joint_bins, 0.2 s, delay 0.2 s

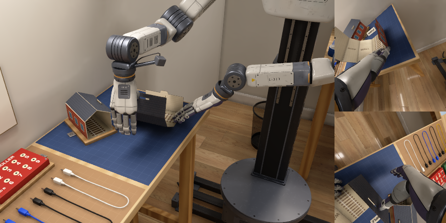R joints 48 27 -22 56 36 -93 -22, 610 -366 963, -48 -21 -85, 78 34 -53, 96, tips 15 -12 123, 21 106 124, 4 107 125, -12 107 122, -28 102 104. L joints 48 -3 -91 71 47 -46 3, 399 -209 846, -1 7 -100, -23 97 7, 30, tips 56 -104 74, 27 -143 96, 4 -154 100, -18 -145 98, -40 -123 85. Torso joints 849. Base. Camera 1329 124 1533, -74 -39 -55, -46 89 -1

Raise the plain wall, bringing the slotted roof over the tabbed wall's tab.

116 134 123 148 129 108 128 255 128 128 128 128 128 128 128 128 128 128 128 128 128 128 128 128 128 128 128 128 128 128 71 128 128 128 128 128 128 128 126 127 128 128 128 128 128 128 128 128 128 128
